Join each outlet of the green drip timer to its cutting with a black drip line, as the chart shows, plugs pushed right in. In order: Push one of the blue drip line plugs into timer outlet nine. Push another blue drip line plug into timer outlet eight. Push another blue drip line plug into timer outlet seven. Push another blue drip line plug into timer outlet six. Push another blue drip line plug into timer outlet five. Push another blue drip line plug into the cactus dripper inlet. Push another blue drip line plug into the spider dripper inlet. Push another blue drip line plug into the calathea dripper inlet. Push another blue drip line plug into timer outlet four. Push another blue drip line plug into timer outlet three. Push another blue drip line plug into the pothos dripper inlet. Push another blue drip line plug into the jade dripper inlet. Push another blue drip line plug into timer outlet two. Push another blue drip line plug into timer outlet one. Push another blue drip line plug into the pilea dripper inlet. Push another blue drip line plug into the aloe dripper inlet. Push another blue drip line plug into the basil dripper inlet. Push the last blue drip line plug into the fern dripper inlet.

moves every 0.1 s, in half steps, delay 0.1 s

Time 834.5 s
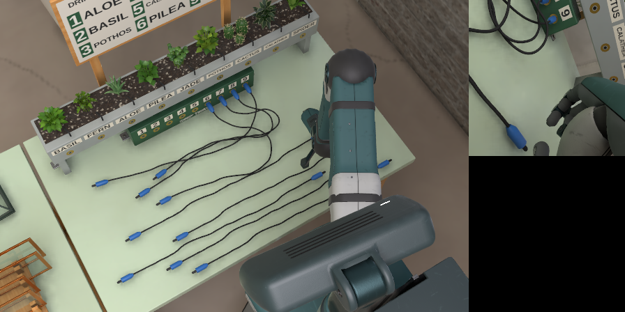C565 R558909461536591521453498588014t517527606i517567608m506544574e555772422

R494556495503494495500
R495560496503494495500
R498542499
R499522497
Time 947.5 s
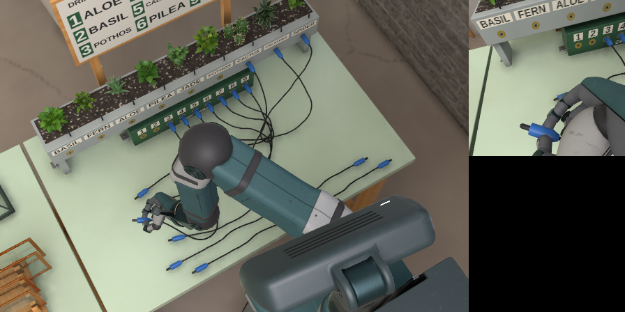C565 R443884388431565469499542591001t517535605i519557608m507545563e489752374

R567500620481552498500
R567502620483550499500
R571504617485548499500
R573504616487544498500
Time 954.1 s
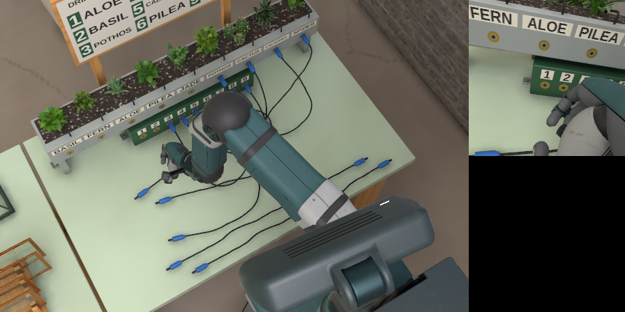C565 R448901423456588483476507597013t517527607i517567607m507543574e494768393

R466562482512480497500
R484538492507490499500
R495514497
hold
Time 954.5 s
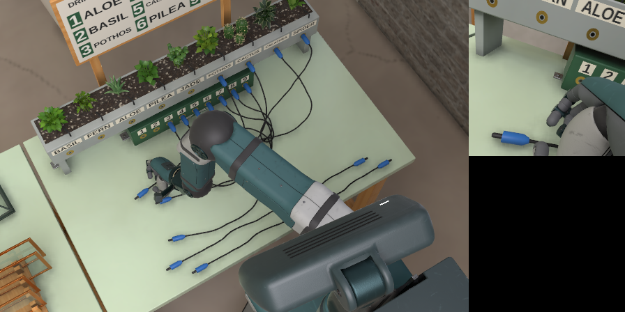C565 R440913420461591485461498592013t517527607i517567607m507543574e489781391

R500500500500500500500
hold
R496502498
R479516488499496502500
R463532480499494502500
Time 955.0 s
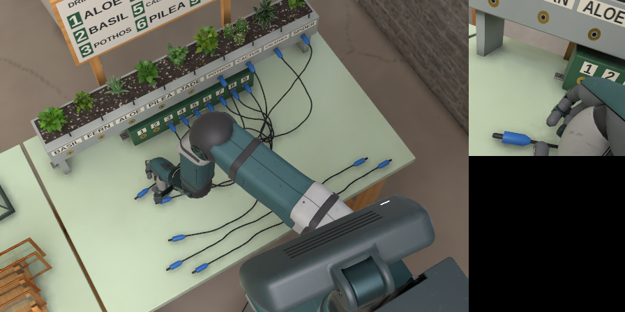C565 R440913419461591485460498592013t517527607i517567607m507543574e488782391

R466538484499494502500
R484534492
R496520498
R500506500
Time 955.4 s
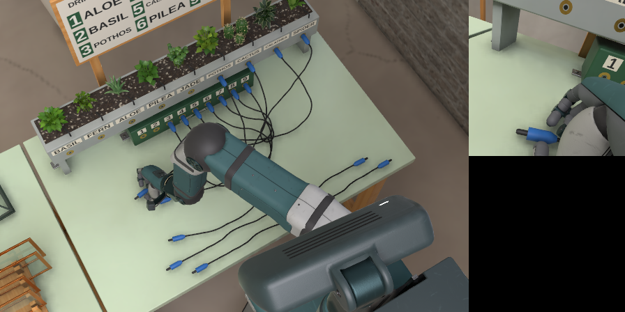C565 R434920416461590483458498591013t517527607i517567607m507543574e486789389

hold
R500504500
Rt500503501i500495500
hold
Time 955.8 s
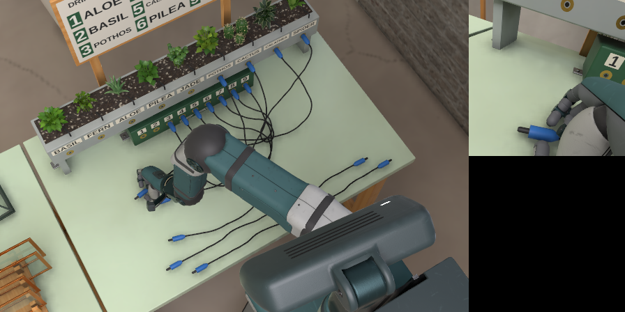C565 R434920416460590483458498591012t517528606i517567607m507543574e486789389

Rt500503501
Rt500503500i501495500
Ri501495500
Rt500503500
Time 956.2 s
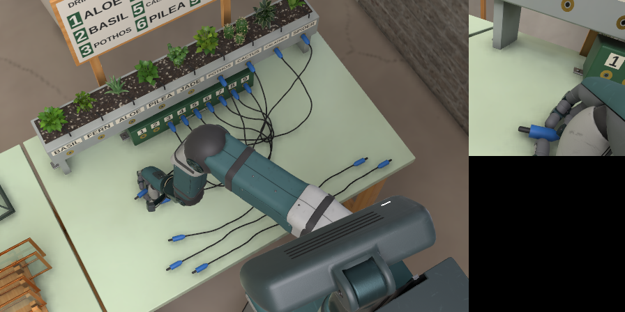C565 R434921416460590483457498590007t518530606i518562608m507543574e486789389

Rt499503501i500495500
Rt499502500i500497499
Rt500508496i501491495m500500497
Rt501515492i503486491
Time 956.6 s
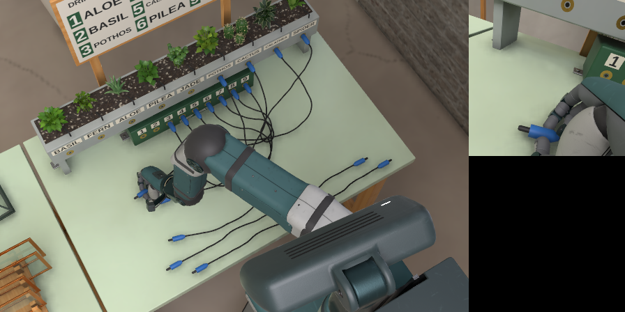C565 R434920416460590483457498590004t518532606i518558608m507543574e486789389

R501498503t501516491i503485490m500500497
R503476504498502499500t501517491i503484491m500500497
R504450506493508501500t501516492i503486493m500500497
R506420510484518501500t500512494i501489495m500500497
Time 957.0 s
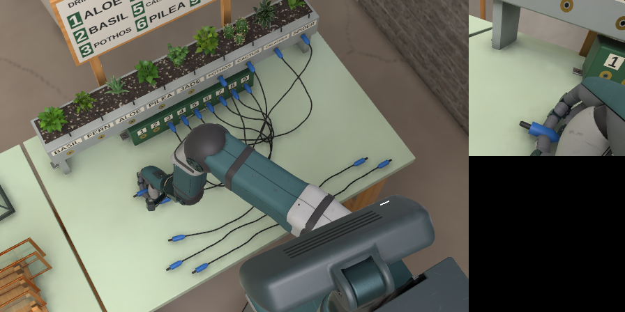C565 R434919416461590483458499591001t519534606i519556606m507543571e486787389

R509404513473528501500t500508496i501493497m500500497
R513400515466538502500t500510495i502491496m500500497
R518406517462544500500t500512493i502489494m500500497
R526420521462548500500t501514492i503487492m500500497
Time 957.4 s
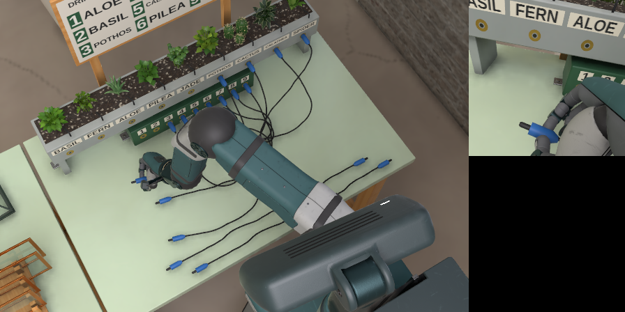C565 R436901418455586476476514596001t518534606i519557608m507543567e490769388

R534436523463550498500t501515491i503486491
R545454521465550499500t501517490i503484490m500501498
R553468523468552498500t502518489
R563484525470554499500m500501499
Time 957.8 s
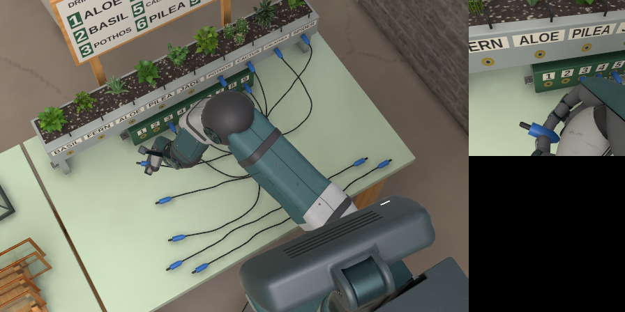C565 R442886422445579472509539591001t518534606i519556607m507543564e497754388

R570494529472554498500i503484490m500501499
R571500538475552497500
R571506547478550496500
R568508558483546499500
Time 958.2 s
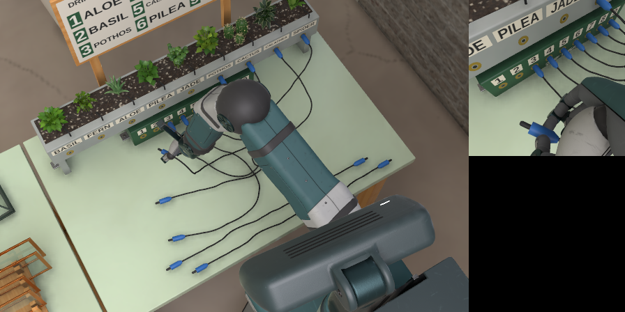C565 R455884428436574480542556571001t519534606i519556607m507545563e504749391

R565510568487540498500
R562512580490536498500
R558514592492534498500
R548516600496530500500
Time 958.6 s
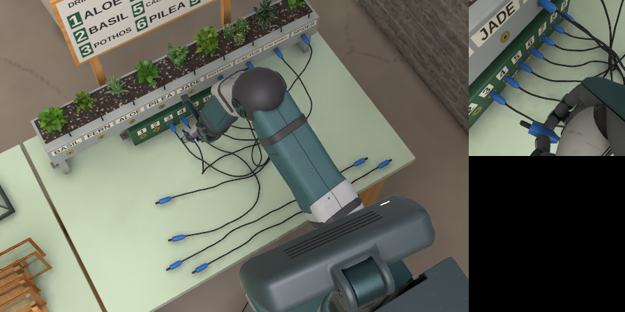C565 R469886442432573493561562549001t519534606i519556607m507545562e511751398

R535520599496524500500
R508516586498514499500
R483510569
R479504545
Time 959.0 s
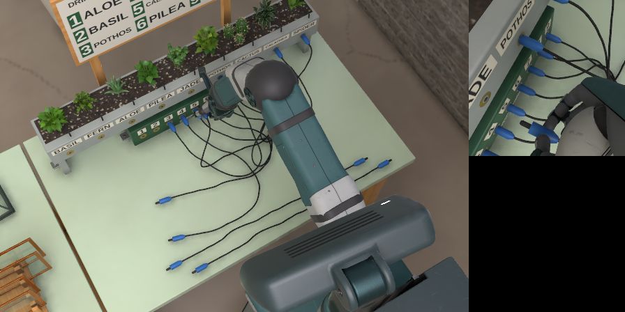C565 R475890462432573502569564535001t519534606i519556607m507545562e516759407

R489502524
R498500510
Rt500514492i502487493
Rt500510495i502491496m500501499
